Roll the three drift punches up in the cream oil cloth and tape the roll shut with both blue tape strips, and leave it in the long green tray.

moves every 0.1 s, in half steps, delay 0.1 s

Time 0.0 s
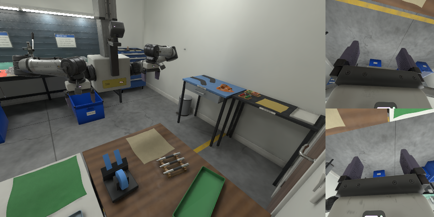C529 R407592410500600500421500438094e331559437 L485580487500600500421500438094e519547561

hold
R500498500 L500498500
R500492500e500492500 L500492500e500492500
R500484500e500484500 L500484500e500484500
R500476500e500474500 L500476500e500474500
R500470500e500468500 L500470500e500468500
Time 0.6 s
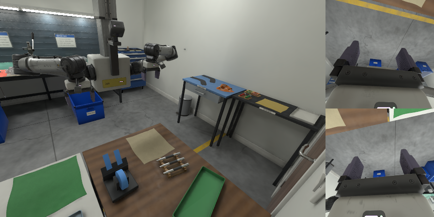C529 R407590410500600500421500438094e331558437 L485578487500600500421500438094e519545561

R500462500e500462500 L500462500e500462500
R500456500e502458499 L500454500e500458500
R500448500e503454501 L500448500e497454499
R500450500e503456501 L500452500e497456499
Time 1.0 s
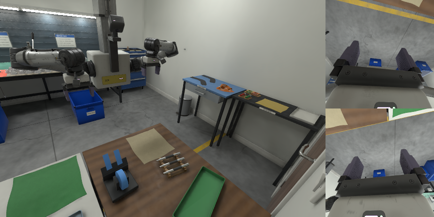C529 R407582410500600500421500438094e331550437 L485570488500600500421500438094e519537561

R500458500e502460499 L500458500e500460500
R500460500e500460500 L500460500e500460500
R500460500e500460500 L500460500e500460500
R500462500e500460500 L500462500e500460500
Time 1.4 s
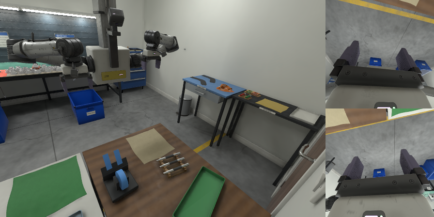C529 R407572410500600500421500438094e331541437 L485560487500600500421500438094e519528561

R500460500e500460500 L500460500e500460500
R500460500e500460500 L500460500e500460500
R500458500e500460500 L500458500e500460500
R500460500e500460500 L500458500e500460500
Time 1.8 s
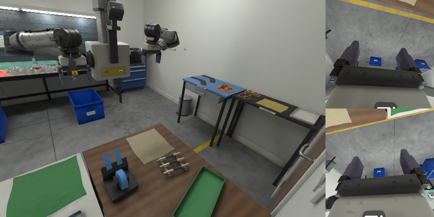C529 R407564410500600500421500438094e331532437 L485552487500600500421500438094e519520561

R500460500e500460500 L500460500e500460500
R500460500e500460500 L500462500e500460500
R500460500e500460500 L500462500e500460500
R500462500e500460500 L500460500e500460500
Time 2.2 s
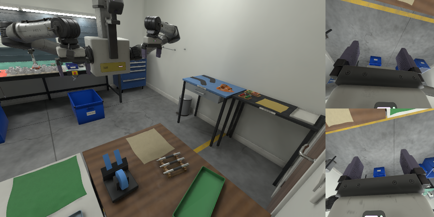C529 R407555410500600500421500438094e331523437 L485543487500600500421500438094e519511561

R500462500e500460500 L500460500e500460500
R500460500e500460500 L500462500e500460500
R500460500e500462500 L500462500e500462500
R500462500e500462500 L500462500e500462500
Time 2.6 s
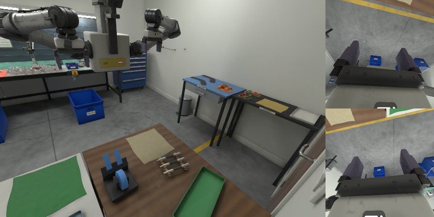C529 R407547410500600500421500438094e331515437 L485535487500600500421500438094e519503561

R500464500e500462500 L500462500e500462500
R500462500e500462500 L500462500e500462500
R500462500e500462500 L500462500e502462499
R500458500e500458500 L500458500e500458500
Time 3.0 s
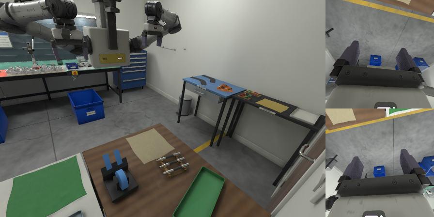C529 R407538410500600500421500438094e331507437 L485526487500600500421500438094e519494561

R500458500e500458500 L500456500e500458500
R500458500e500460500 L500458500e500458500
R500462500e500460500 L500462500e500460500
R500460500e500460500 L500460500e500460500
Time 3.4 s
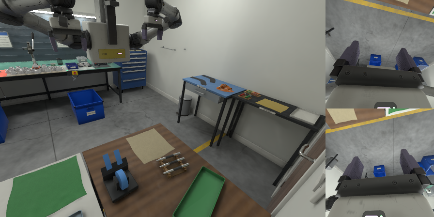C529 R407530410500600500421500438094e331498437 L485517487500600500421500438094e519486561

R500460500e500460500 L500460500e500460500
R500460500e500460500 L500460500e500460500
R500462500e500460500 L500462500e500462500
R500462500e500462500 L500462500e500462500
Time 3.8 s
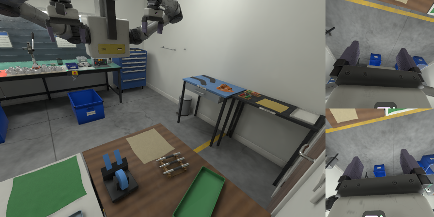C529 R407521410500600500421500438094e331489437 L485509487500600500421500438094e519477561

R500464500e500462500 L500466500e502462499
R500470500e499464498 L500472500e503464501
R500480500e499472498 L500480500e503472501
R500488500e499484498 L500486500e502484499
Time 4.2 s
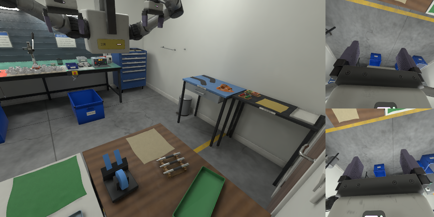C529 R407513410500600500421500438094e331480437 L485501487500600500421500438094e519468561

hold
hold
hold
B503500499
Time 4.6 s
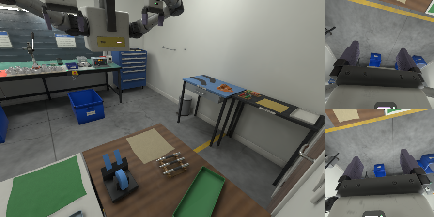C529 R407512410500600500421500438094e331479437 L485500487500600500421500438094e519467561

B510500497
B520500495
B530500493
B540500490
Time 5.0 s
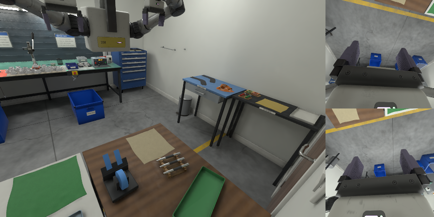C529 R408512407500600500421500439094e332479434 L487500484500600500421500439094e522467556

B549500488
B555501486
B561502485
B565503484
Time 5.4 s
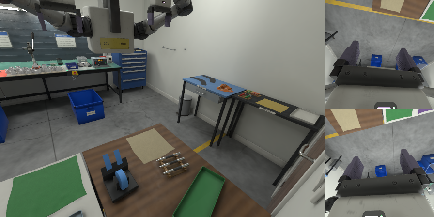C529 R416512388500600500419500442094e343479417 L498500462500600500419500442094e537467530

B568503483
B569504482
B568505482
B567506483
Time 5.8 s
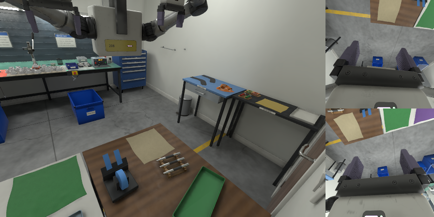C529 R426512365500600500416500446094e354479397 L511500434500600500416500446094e555467500

L500500500 B563506484
B558506486
B551507487
B544507489
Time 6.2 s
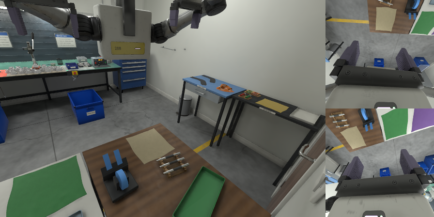C529 R434512346500600500414500450094e362479384 L522500412500600500414500450094e566467480

B536505491
B527503493
B516503495
B506502498
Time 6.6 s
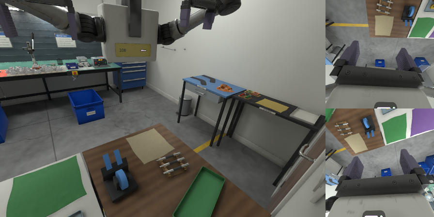C529 R439512334500600500412500452094e369479373 L529500397500600500412500452094e575467463

hold
hold
hold
hold
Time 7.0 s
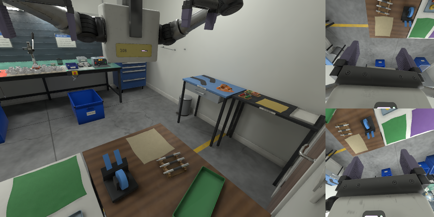C529 R440512333500600500412500453094e369479373 L530500396500600500412500452094e576467462

hold
L497532499500510500460
L496566500500520500460
L496592500500528500460
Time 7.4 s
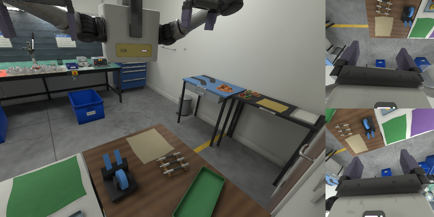C529 R440512333500600500412500453094e369479373 L530502396500600500411500455094e577468462

L495602498500534500500e518550487
L495610498500536500460e515552486
L493610499500534500460e513556485
L494612501500534500460e510558484
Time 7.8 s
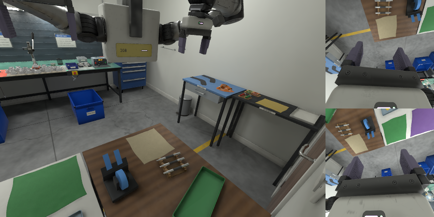C529 R440512333500600500412500453094e369479373 L529527395500600500402500480069e581482458

L493610499500534500468e511558486
L495610498500534500500e508560485
L493608499500536500500e503558483
L493610499500536500500e501560484
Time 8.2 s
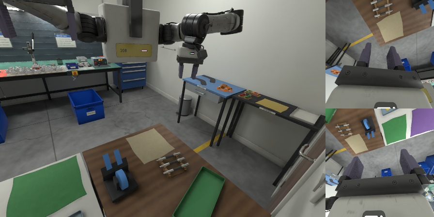C529 R440512333500600500412500453094e369479373 L528547395500600500400500502037e582492455

L493608499500534500500e499562485
L493610499500534500500e497562486
L493610499500534500500e492560484
Re498502501 L495610498498534501500e490560485
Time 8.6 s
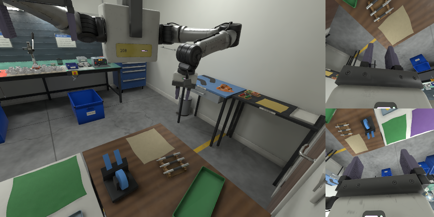C529 R440512333500600500412500453094e369479373 L526574395500600500405500531032e581508450

L495610498500536500500e489560487
L495608498500536500500e484562486
L493610499500534500500e482560486
L494610501500534500500e478562486
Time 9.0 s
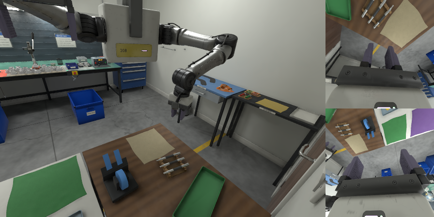C529 R440512333500600500412500453094e369479373 L525598395500600500416500555032e578521447

L496610500500534500500e477562489
L493610499498534501500e471562487
L493608499498534501500
L493608499500534500500
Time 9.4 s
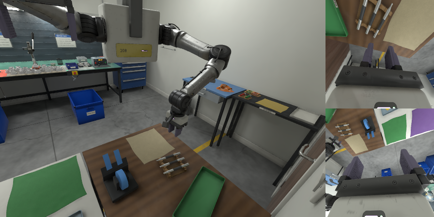C529 R440512333500600500412500453094e369479373 L523619395500600500431500572032e573532445

L495606498500534500500
L496592500499530498500
L496572500497524499500e468540494
L497540499
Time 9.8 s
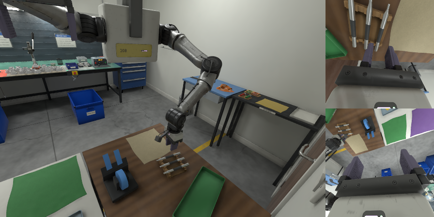C529 R440512333500600500412500453094e369479373 L522641394500600501450499587032e565546443

L501512497500504500500
hold
L500498500
hold
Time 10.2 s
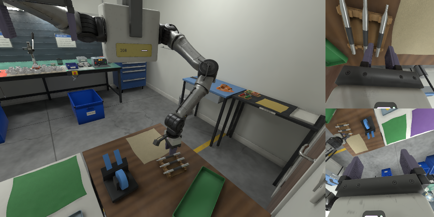C529 R440512333500600500412500453094e369479372 L522646394500600500456500590032e563548442

hold
L500518500
L497536499
L496544500
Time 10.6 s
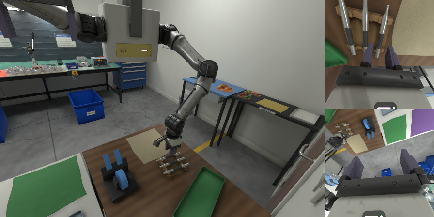C529 R440512333500600500412500453094e369479372 L522648394500600500455500590032e562549443

L499540498
L501536497
L500532500
L500518500
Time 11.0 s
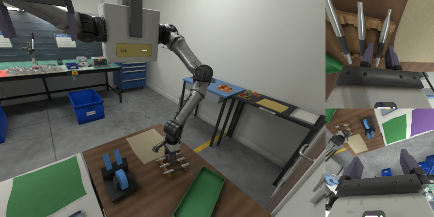C529 R440512333500600500412500453094e369479373 L522658394500600500455500590032e557557443

L500506500
hold
hold
L500500500500500500468
hold
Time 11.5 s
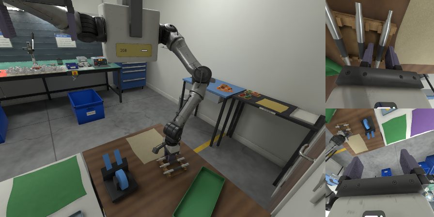C529 R440512333500600500412500453094e369479373 L521658394500600500455500590032e556557443

L500500500
hold
hold
hold
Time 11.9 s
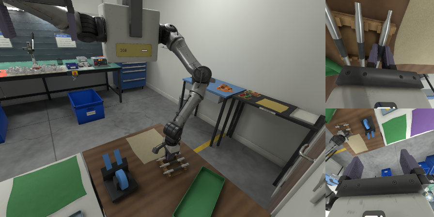C529 R440512333500600500412500453094e369479373 L521658394500600500455500590015e556557443

hold
hold
L500476500
L495454504e526464494
L480454523500498500500e527464496
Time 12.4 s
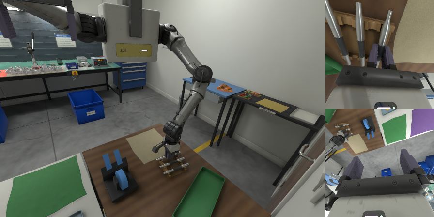C529 R440512333500600500412500453094e369479373 L521655394500600500456500590014e557556443

L459468547500494500500
L440484565500492500500
L433496573500492500500
L431500576501490502500
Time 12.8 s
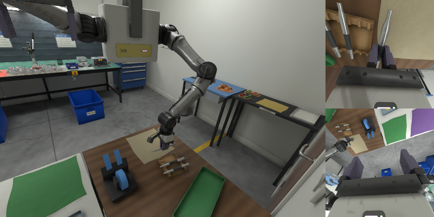C529 R440512333500600500412500453094e369479373 L510650407500600500451501587014e562552444

L431500576501490502500e490520507
L431500576500492500500e485524505
L431500576500492500500e480530505
L431500576500490500500e478536509
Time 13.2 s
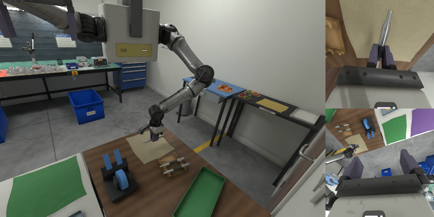C529 R440512333500600500412500453094e369479373 L495650423500600500445500584014e559558446

L433502573500492500500e474538511
L445514560501494502500e472540511
L459528544503494501500
L479542526
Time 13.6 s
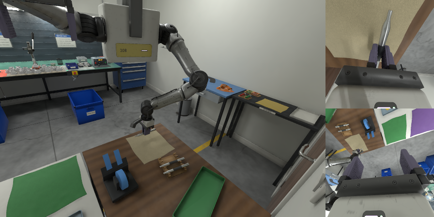C529 R440512333500600500412500453094e369479373 L483653436500600500441500580014e554566448

L491548509
L498542501
L502530499
L502514499
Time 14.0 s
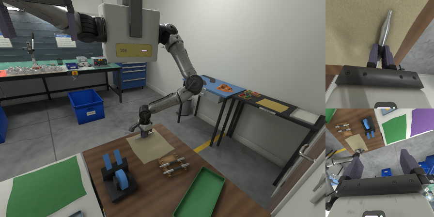C529 R440512333500600500412500453094e369479373 L482661437500600501440499580014e550571450

L500504500
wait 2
L500500500500500500510
L500500500500500500506
hold
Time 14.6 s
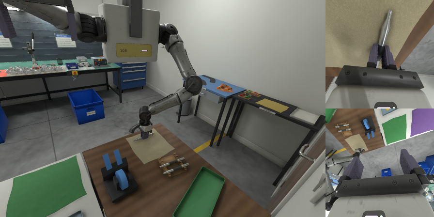C529 R440512333500600500412500453094e369479373 L482662437500600501440499580014e550572451

hold
L500496500
L500474500
L503452496e517472485
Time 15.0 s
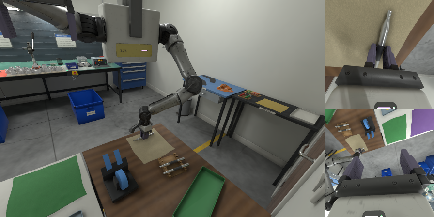C529 R440512333500600500412500453094e369479373 L482660437500600501440499580020e551571450

L513442485
L523446471500502500500
L544464449500506500500
L560482431500508500500
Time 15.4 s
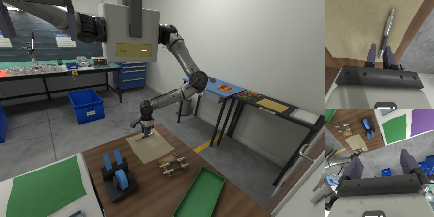C529 R440512333500600500412500453094e369479373 L486650433500600500441499581020e555565448

L569492419500508500500e524456486
L570494416500508500500e519458484
L569494417500508500500e515464486
L569494417500508500500e509470487
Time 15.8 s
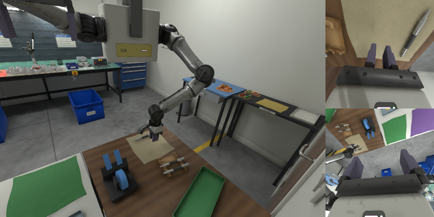C529 R440512333500600500412500453094e369479373 L500648416500600500446499584020e560555445

L569494419500508500500
L571494418499508498500
L569494419499508498500
L566494421498508501500
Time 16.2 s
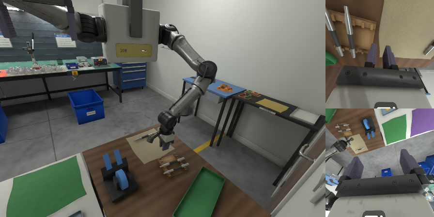C529 R440512333500600500412500453094e369479373 L515647399500600501451500587020e562550442

L558494432498508501500
L545496447500506500500e488496488
L523498471
hold
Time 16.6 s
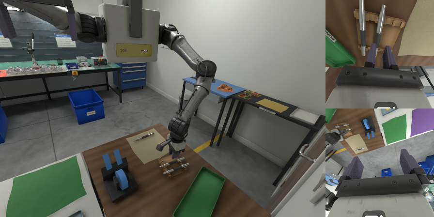C529 R440512333500600500412500453094e369479373 L526646385499600500456499590020e560549441

hold
hold
hold
L500518500500502500512
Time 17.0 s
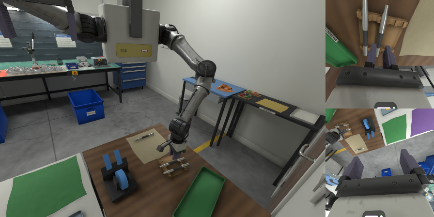C529 R440512333500600500412500453094e369479373 L527646385500600500456500590020e559549440

L500536500
L498544501
L498540501
L500536500
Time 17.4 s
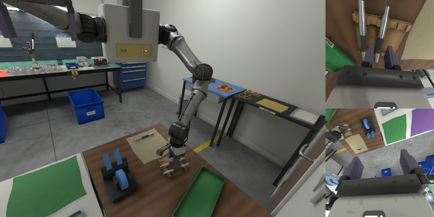C529 R440512333500600500412500453094e369479373 L527654385500600501457499590032e555555441

L500532500
L498520501
hold
hold
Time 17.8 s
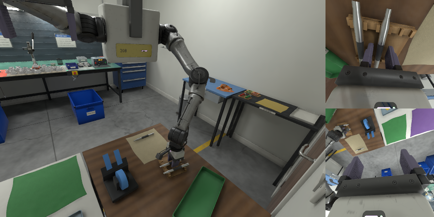C529 R440512333500600500412500453094e369479373 L526658385499600500457499590032e552558441

L502500499499500498468
hold
hold
hold
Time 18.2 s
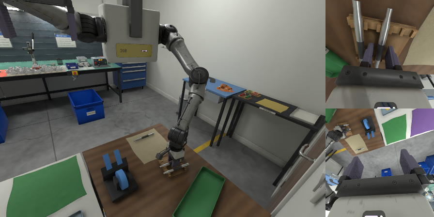C529 R440512333500600500412500453094e369479373 L527658385500600500457500590032e552558441

hold
hold
hold
hold
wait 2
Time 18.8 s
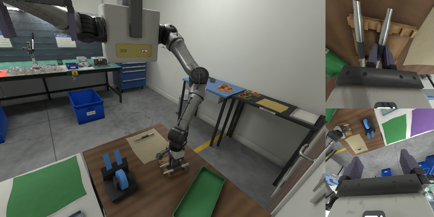C529 R440512333500600500412500453094e369479373 L527658385500600500457500590015e552558441

hold
hold
L499476503
L495454507500498500500e531460496
L479452526500496500500
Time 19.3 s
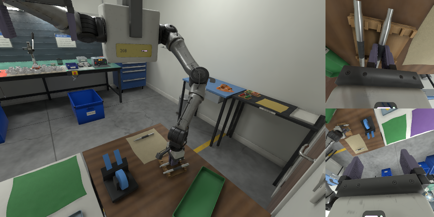C529 R440512333500600500412500453094e369479373 L526655386500600500456500590014e555555441

L457468548501494502500
L439486570501492502500
L433496577500492500500
L431500581500492500500e504506507
